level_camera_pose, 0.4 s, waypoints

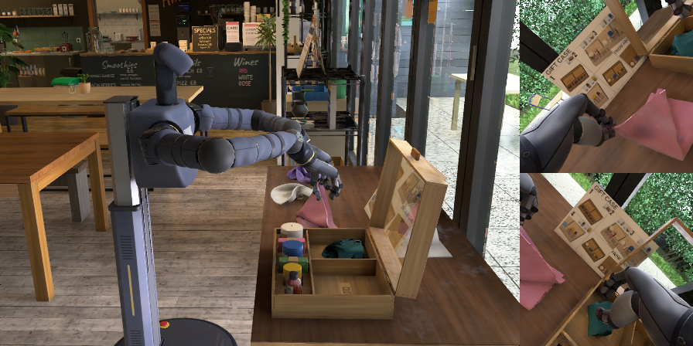R 198 558 1543, 6 100 1, 98 -6 21, 26, tips 15 26 124, 24 68 125, 6 67 125, -10 40 66, -22 40 60. L 219 602 1826, 8 100 -3, -94 8 33, 0, tips 15 -37 126, 25 -48 125, 6 -54 127, -10 -43 56, -22 -41 51. Base. Camera 743, 0 30 95, 100 2 0
R550640636506600501598494521026t500500500i500500500m500500500r500500500l500500500 L555651706508600497406508533000t500500500i500500500m500500500r500500500l500500500 B500500500

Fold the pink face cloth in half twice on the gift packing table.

L555650708509600498404509526000t502474490i496510496m499514493
